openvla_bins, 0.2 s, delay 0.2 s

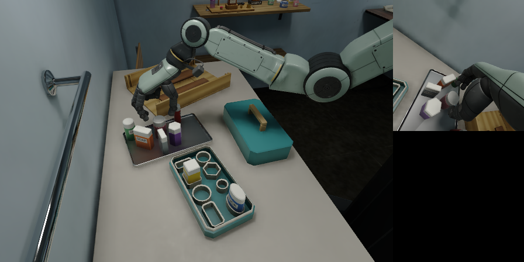R -119 -57 732, 0 74 68, -99 11 -12, 59, tips 20 17 148, 31 95 150, 8 95 150, -13 48 79. Base. Camera 553, 0 -74 -67

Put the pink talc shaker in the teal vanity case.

128 133 132 128 128 128 119 128 132 128 128 126 128 129 127 128 128 128 128 128 128 128
